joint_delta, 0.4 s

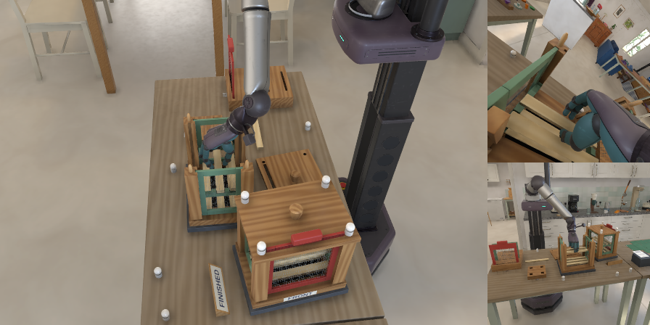R joints -8 81 39 88 55 -51 -58, 543 287 971, 0 -1 -100, 100 -2 0, 25, tips 14 26 124, 24 66 125, 6 66 125, -10 42 57, -22 41 52. Torso joints 978. Base. Camera 555 1204 1915, -7 -69 -72, -100 10 0

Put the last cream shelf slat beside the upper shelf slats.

R527397541562586488441501t501500500i500502500m500501500r500497507l501498507
